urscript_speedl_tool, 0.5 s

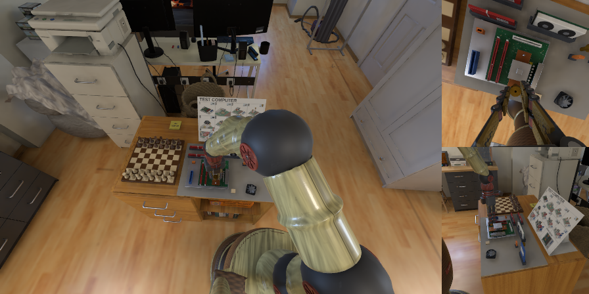R -26 841 371, 0 100 0, 96 -1 27, 24. Camera 965, 0 83 55, 100 0 0

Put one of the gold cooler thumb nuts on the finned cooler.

speedl(in_tool([-0.014, -0.003, 0.024, 0.00, 0.00, -0.01]), a=5)
rq_move(225)
